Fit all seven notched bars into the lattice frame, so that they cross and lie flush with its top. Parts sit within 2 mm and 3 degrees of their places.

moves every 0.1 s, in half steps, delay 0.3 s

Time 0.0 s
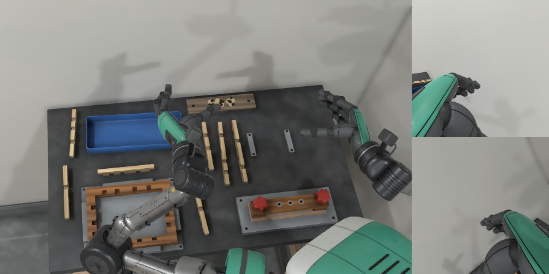C560 R575744405413526543546507588096t515488623i521606624m504606625r487607622l472604602e664790365 L507745413545522587589489457096t515512623i521394624m504394625r487393622l472396602e462802345

hold
B501504502
B502514507
B503528514
L488504503 B504541520
B506550525
R489500501 B506555528
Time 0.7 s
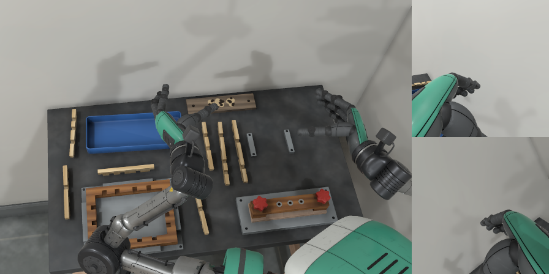C560 R572744406413525542545508589096t515488623i521606624m504606625r487607622l472604602e661790367 L504744413543522587590489458096t515512623i521394624m504394625r487393622l472396602e460802345

B506556529
B506553527
B505545522
B504533517
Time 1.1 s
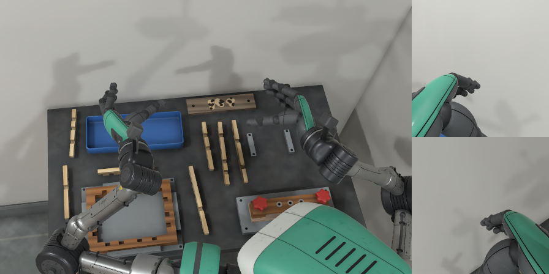C560 R542744412410526535538508592096t515488623i521606624m504606625r487607622l472604602e638790378 L473745414537522590593488465096t515512623i521394624m504394625r487393622l472396602e438802343

B502519510
hold
hold
hold
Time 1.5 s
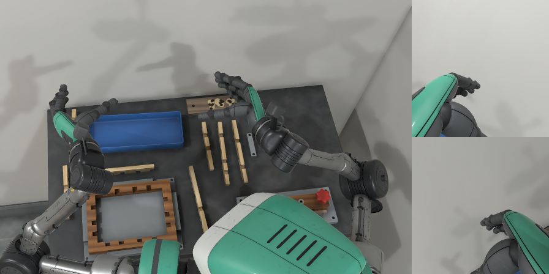C560 R518744415408526530533507594096t515488623i521606624m504606625r487607622l472604602e615790387 L449746413532521592595488470096t515512623i521394624m504394625r487393622l472396602e417802339

hold
hold
hold
hold
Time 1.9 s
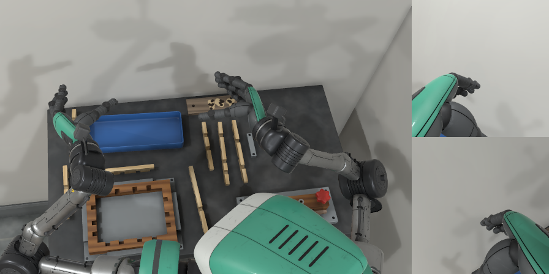C560 R519744415408525530533507594096t515488623i521606624m504606625r487607622l472604602e612790388 L451745412532522592595489470096t515512623i521394624m504394625r487393622l472396602e416802339

hold
R500492497e510484496 L501492499
R497478494e530450484 L499478496e503486506
R498458493503500500500e541420473 L498458493503500500500e506472508
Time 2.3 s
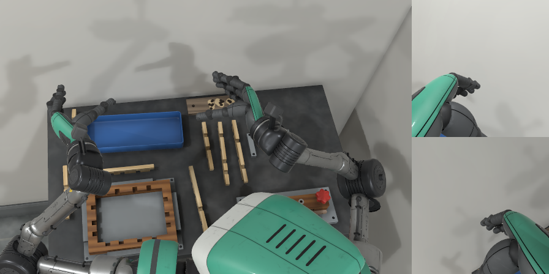C560 R518744415408526530533507594096t515488623i521606624m504606625r487607622l472604602e612790388 L450745412532522592595489470096t515512623i521394624m504394625r487393622l472396602e415802339

R501446493e538410467 L501444490e506458508
R501444496e529416470 L503444494e504450504
R501452501e521428473 L501452501e506454506
R500462506e518440476 L502462507e509466514
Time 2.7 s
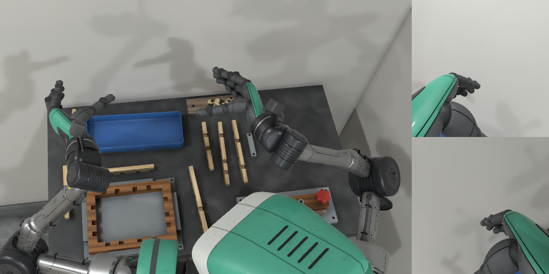C560 R518738414408525530533506594096t515488623i521606624m504606625r487607622l472604602e617781385 L449739412532520593595489470096t515512623i521394624m504394625r487393622l472396602e416799339

R502474507497500500500e518452479 L500474508497500500500e516482524
R502490507e515468484 L502488507e519502529
hold
hold
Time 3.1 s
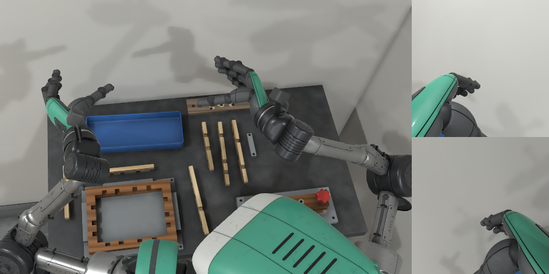C560 R518728414408525530533506594096t515488623i521606624m504606625r487607622l472604602e622766380 L450730411531521593595489470096t515512623i521394624m504394625r487393622l472396602e417790341

hold
hold
hold
Lr500502500
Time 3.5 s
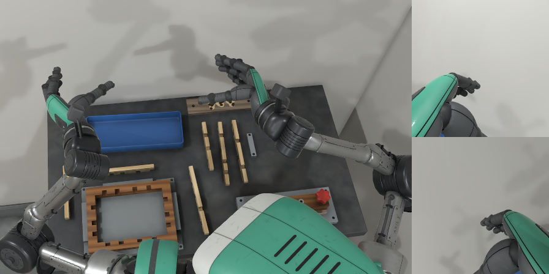C560 R518728415408525530533508594096t515488623i521606624m504606625r487607622l472604602e624762378 L450729412532522592595489470096t515512623i521394624m504394625r487393622l472396602e420790345

Li501500500m501500500r500520501l501508504
Li502500500r501551487l503537506
Li502500500m502500500r502561457l507561486
Lr502540448l506552460
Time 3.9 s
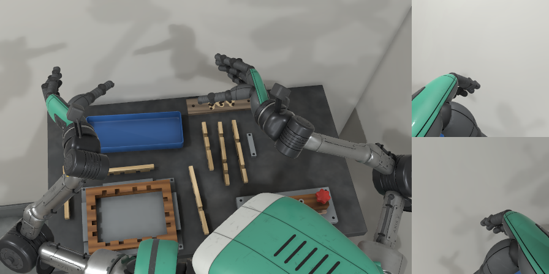C560 R518728415408525530533507594096t515488623i521606624m504606625r487607622l472604602e624762378 L450729412532522592595489470096t515512623i521394624m504394625r487395622l472396602e419790345

Lr502514464l504525456
hold
Lr500500498
L499504501t500498501i500506501m500503500r500499496l500499495
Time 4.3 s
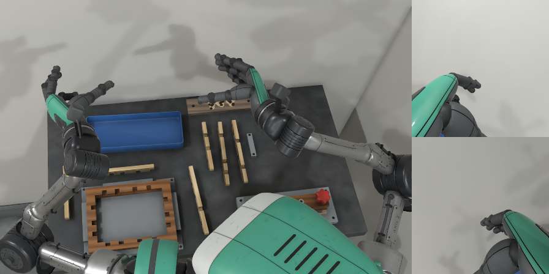C560 R518728415408525530533508594096t515488623i521606624m504606625r487607622l472604602e624762378 L450729412532522592595488470096t515512623i523394624m506394625r490460575l479461578e419790345

L494526509499498501500t500492501i500511501m500508500
L490554519496496501500t500489501i501514501m500512500
L483582531492494503500t500488501i501512500m500512500
L476600538484492504500t500488500i500511500m500512500
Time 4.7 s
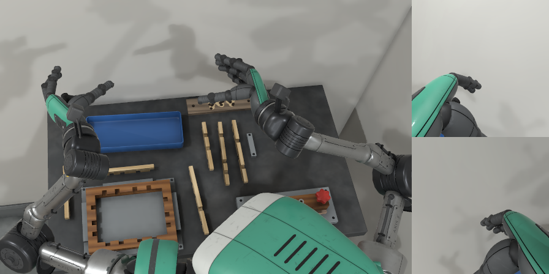C560 R518728415408525530533507594096t515488623i521606624m504606625r487607622l472604602e624762378 L449730413531522592595489470096t515511623i523399625m506396625r490460567l479461561e420790345

L474612541479490507500t500488500i500511500m500512500
L474614541476488507500t500488500i500511500m500512500
L475614543473488507500t500488500i500512500m500512500e505534466
L474614544469490509500t500490500i500511500m500512500e498516467
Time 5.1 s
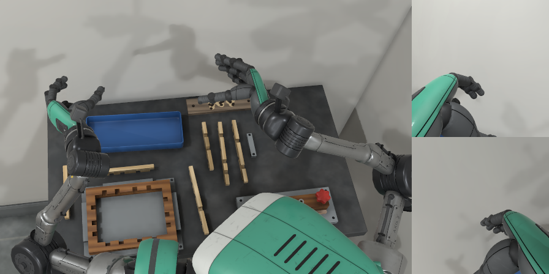C560 R518728415408525530533508594096t515488623i521606624m504606625r487607622l472604602e624762378 L445748419527530592596489475067t515495625i524415626m506412625r490460566l478461559e424804344

L472614546466490509500t500490500i500506500m500511500e494502477
L474612547463490509500t500492500i500504500m500505500e491492489
L475614546461490509500t500497500m500503500e489482500
L475614546459492508500e489476509
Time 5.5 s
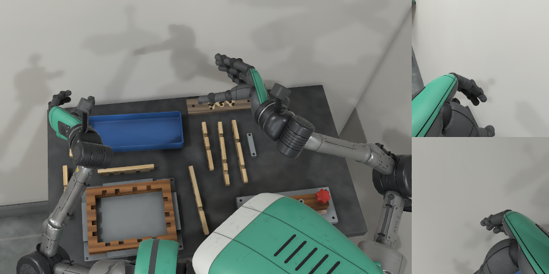C560 R518728415408525530533507594096t515488623i521606624m504606625r487607622l472604602e624762378 L440769427519546587598490484041t515483625i524428626m506425625r490460566l478461559e426812338

L474614547456492508500t500496499i500503499m500504499r500500499e495476526
L474612550453492508500t500498500i500500499m500501500r499500500
L474612550452492506500i500499500
L477612550452492506500m500498500r500500501
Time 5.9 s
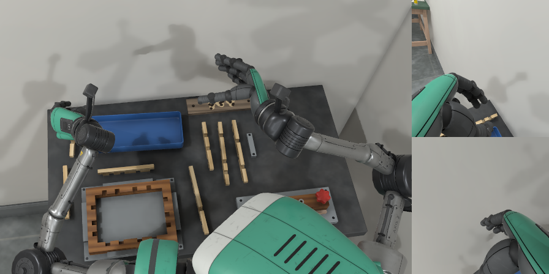C560 R518728415408525530533507594096t515488623i521606624m504606625r487607622l472604602e624762378 L434794436511569572599493492030t515477625i524432626m506431625r490460566l478461559e424810337

L477614550451492505500
L478614551448494505500
L479612547448494505500
L486606540452496503500
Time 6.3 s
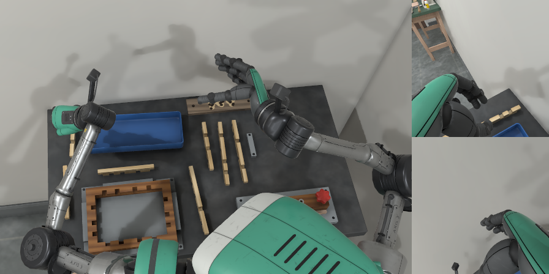C560 R518728415408525530533507594096t515488623i521606624m504606625r487607622l472604602e624762378 L428818445504589545600496500027t515475625i524432625m506432625r490460566l478461559e428808348

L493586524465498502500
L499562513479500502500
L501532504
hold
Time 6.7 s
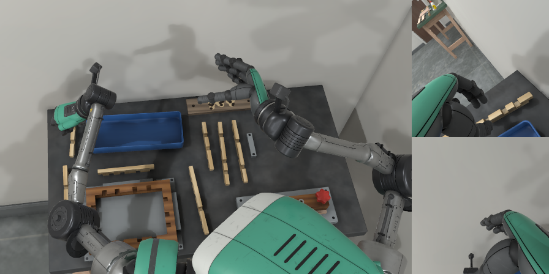C560 R518728415408525530533508594096t515488623i521606624m504606625r487607622l472604602e624762378 L423842452500599510600499506028t515475625i524432625m506431625r490460566l478461559e440809365

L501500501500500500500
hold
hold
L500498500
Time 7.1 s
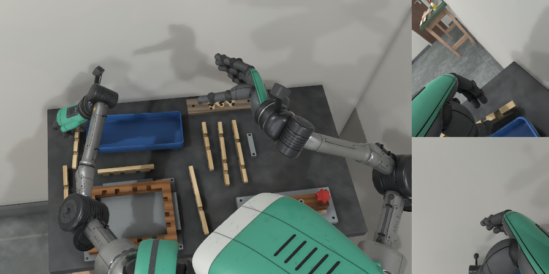C560 R518728415408525530533507594096t515488623i521606624m504606625r487607622l472604602e624762378 L423851453500600500600500506028t515475625i524432625m506431625r490460566l478461559e446809369

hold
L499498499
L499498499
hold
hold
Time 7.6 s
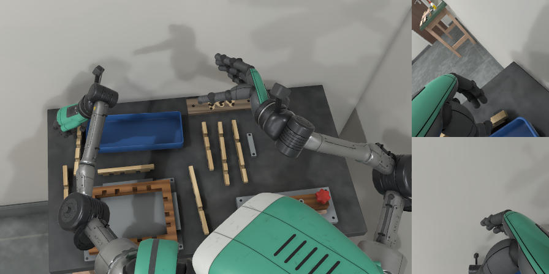C560 R518728415408525530533508594096t515488623i521606624m504606625r487607622l472604602e624762378 L423851453500600500600500506028t515475625i524432625m506431625r490460566l478461559e446809369

L500496500
R500488497e503482494 L500484500e507494498
R500468494501500499500e505460486 L499466501503500500500e521484498
R501450493e507442482 L500450500e531472500
R500444494e504440482 L500444497e535464501
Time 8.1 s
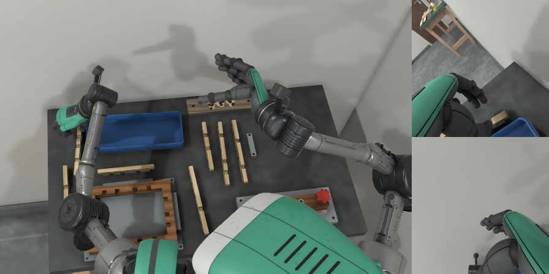C560 R518728415408525530533508594096t515488623i521606624m504606625r487607622l472604602e624762378 L423851453500600500600500506028t515475625i524432625m506431625r490460566l478461559e446809369

R501448499e501446484 L500448497e534462502
R500456503e503452486 L500456500e534460502
R502472507e507462487 L500474500499500501500e533464501
R500490506499500501500e506480491 Le528484502
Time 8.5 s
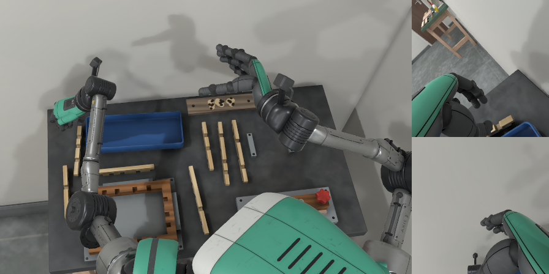C560 R518717414408526530533507594096t515488623i521606624m504606625r487607622l472604602e624752375 L423840453501600501600499506028t515475625i524432625m506431625r490460566l478461559e451804369

R500500503
hold
hold
hold
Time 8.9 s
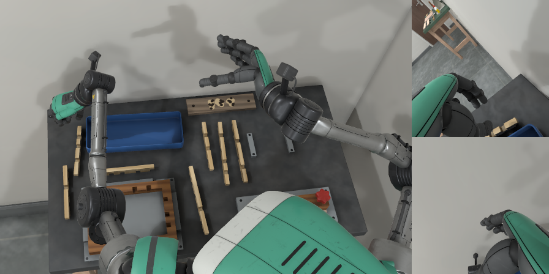C560 R518713414408525530533507594096t515488623i521606624m504606625r487607622l472604602e625744372 L423836453500600500600500506028t515475625i524432625m506431625r490460566l478461559e457797370

L510508476
L518520450500502500500
L523542430
L522556429499502499500
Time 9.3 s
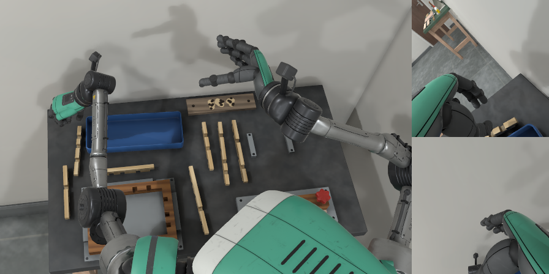C560 R518713415408525530533507594096t515488623i521606624m504606625r487607622l472604602e625744372 L423836453500600500600500506028t515475625i524432625m506431625r490460566l478461559e458798370

L516562449499502499500
L507554476
L503532494
hold
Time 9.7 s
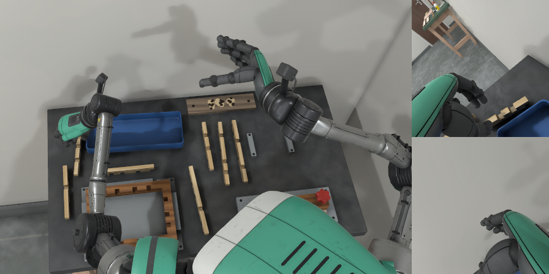C560 R518713415408525530533507594096t515488623i521606624m504606625r487607622l472604602e625744372 L427845440500600500600500504028t515475625i524432625m506431625r490460566l478461559e455809358

L500500500
hold
L499502499t500496500i500503500m500502500
L491520494497500500500t500494500i500505500m500504500
L487538490t500494500i500505500m500504500
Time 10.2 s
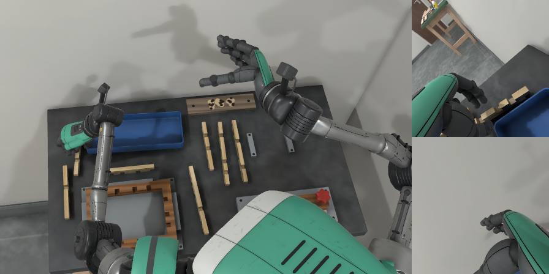C560 R518713415408525530533507594096t515488623i521606624m504606625r487607622l472604602e625744372 L428851439500600500600500504028t515475625i524432625m506431625r490460566l478461559e455812354

L490542493t500495500i500505500m500504500
L496536496t500495500i500505500m500504500
L500520500t500495500i500505500m500504500
Lt500495500i500506500m500504500
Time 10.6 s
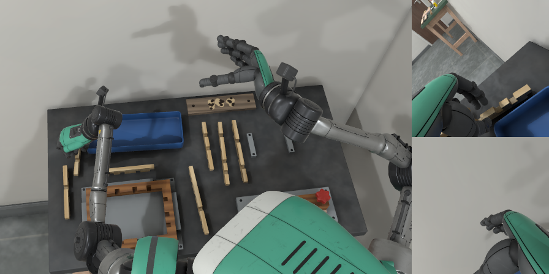C560 R518713415408525530533507594096t515488623i521606624m504606625r487607622l472604602e625744372 L426854438500600499600500504019t515469625i524436625m506435625r490460566l478461559e455813354

Lt500501500i500501500m500504501
L500496500t500501499m500505500
L500474500t500495499i499504499m500501500
L501448496500506500500t501489497i499506498m500501498r500500498l501500499
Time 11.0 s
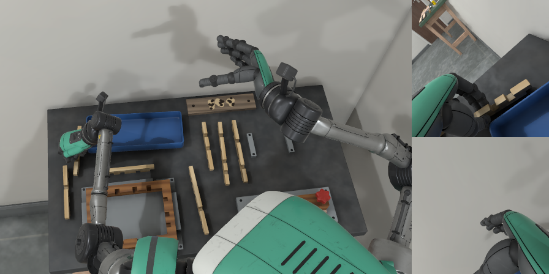C560 R518713415408525530533507594096t515488623i521606624m504606625r487607622l472604602e625744372 L426859437500600499600500504010t515465625i524441626m506440625r490460566l478461559e456814353

L514428483500528500500t501487497i499507498m500501498r500500497l501500497
L528426469500552500500i499506498m500503498r500500497e448506441
L540442458500572500500t502490497m500504498r500500497l501500497
L545466454499582499500r500500497
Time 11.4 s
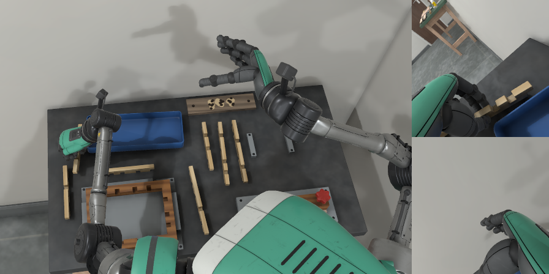C560 R518713415408525530533507594096t515488623i521606624m504606625r487607622l472604602e625744372 L426854437500600499600500502008t515465625i524442626m506441626r490460566l479461559e455813353

L546488453499584499500r500500497l500500498
L546496453500586497500
L548500454501586499500r500500497l500500498
L546500453501586499500
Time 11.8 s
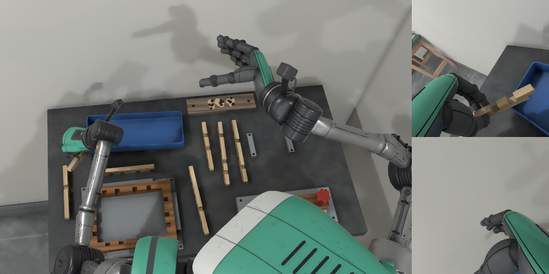C560 R518713415408525530533507594096t515488623i521606624m504606625r487607622l472604602e625744372 L433843430499600499591500459008t515464625i524442626m506440625r490460562l479461556e444815338

L546500453500586497500r500499497l500499498
L545498454500586497500
L545498454501586499500
L545500454501586499500r499499499l500499499
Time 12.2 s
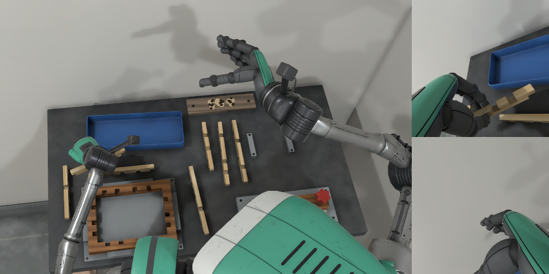C560 R518713415408525530533507594096t515488623i521606624m504606625r487607622l472604602e625744372 L443842421499600499552500414008t515464625i524442626m506440625r490460559l479461553e435811319

L545500454500586497500
L543500456500584497500
L545500457500584497500t502490497r500498499l500499499
L545500457500586497500
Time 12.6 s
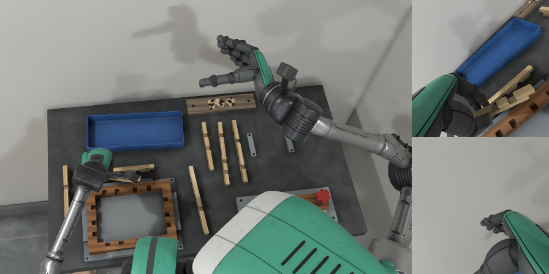C560 R518713415408525530533507594096t515488623i521606624m504606625r487607622l472604602e625744372 L452842412499600500493500400008t515464625i524442626m506440625r490459557l478459552e428803307

L543500456500586497500
L543500456499586499500
L545504457499584499500
L539510460497578497500
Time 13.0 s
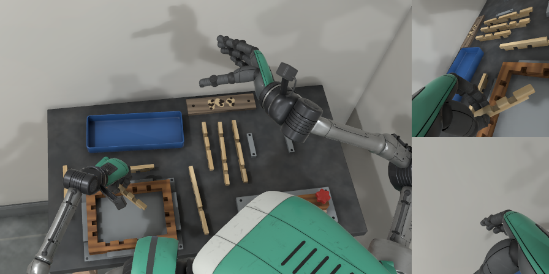C560 R518713415408525530533507594096t515488623i521606624m504606625r487607622l472604602e625744372 L462842403499600500438499421008t515464625i524442626m506440625r490457556l478458551e423795305

L529524470497558497500
L518532481499538499500
L510524490500518497500
hold
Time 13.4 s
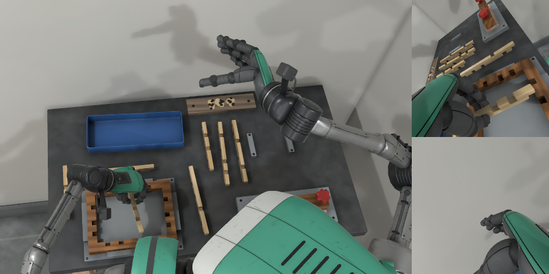C560 R518713415408525530533507594096t515488623i521606624m504606625r487607622l472604602e625744372 L471843394499600499405499469008t515464625i524442626m506440625r490457556l478458551e420791312

L500500500500500500500
L500500500
hold
hold
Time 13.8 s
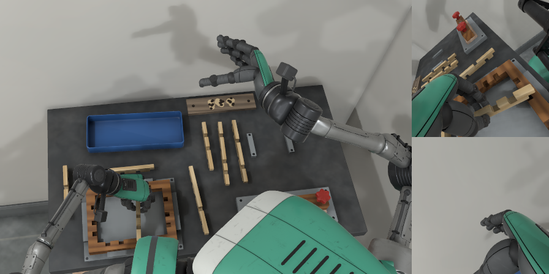C560 R518713415408525530533507594096t515488623i521606624m504606625r487607622l472604602e625744372 L474848392500600499401500486008t515464625i524442626m506440625r490457556l478458551e420792315

hold
hold
L501500501t503490497i498507498
hold
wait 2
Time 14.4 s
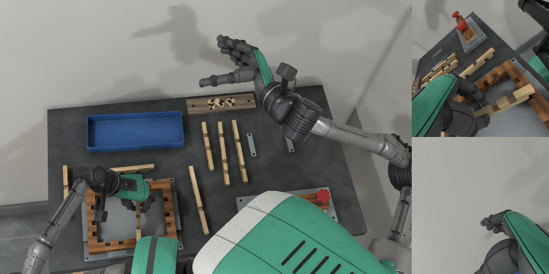C560 R518713415408525530533507594096t515488623i521606624m504606625r487607622l472604602e625744372 L474848392500600498401500485008t515464625i524442626m506440625r490457556l478458551e420792315

L497512506490494496500
L497524511482490493500
L497524511483492495500
L499516507490496499500
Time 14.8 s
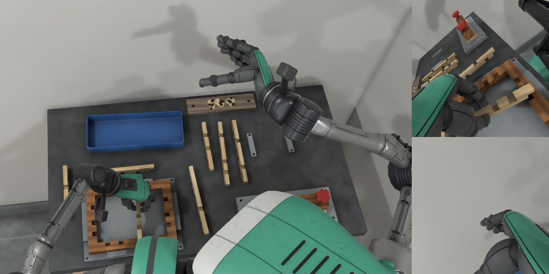C560 R518713415408525530533507594096t515488623i521606624m504606625r487607622l472604602e625744372 L474848392500600499401500485008t515464625i524442626m506440625r490457556l478458551e420792315

L499508504497500500500
L500504503501500499500
L500502503506502491500
L497504503505502486500
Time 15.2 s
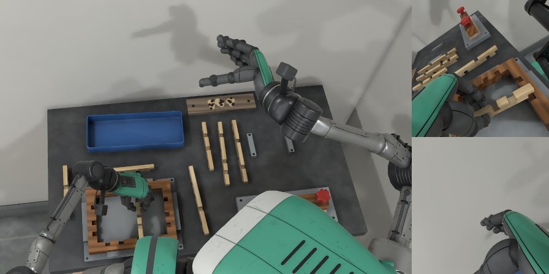C560 R518713415408525530533507594096t515488623i521606624m504606625r487607622l472604602e625744372 L473852393504599488402501480008t515464625i524442626m506440625r490457556l478458551e422795319

L499508501505504480500
L500510500504504479500
L500510500503504483500
L499508499501502490500
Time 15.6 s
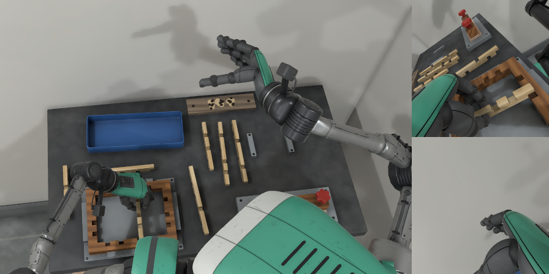C560 R518713415408525530533507594096t515488623i521606624m504606625r487607622l472604602e625744372 L473853394509599490402507481008t515464625i524442626m506440625r490457556l478458551e423797318

L493506499500502497500
L490506499
L490506496499498501500
L491506494499494501500
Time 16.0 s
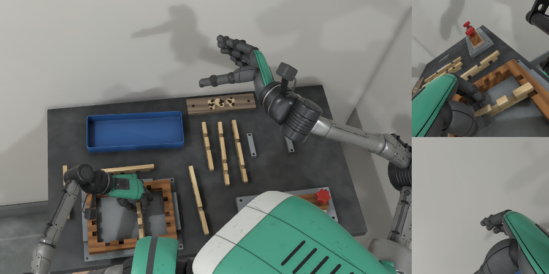C560 R518713415408525530533507594096t515488623i521606624m504606625r487607622l472604602e625744372 L474855394520598492403519484008t516464625i524442626m506441625r490457556l478458551e425800317

L491502494500492503500
L493500496500492506500t501491497
L499500499500496514500
L506502500499500524500
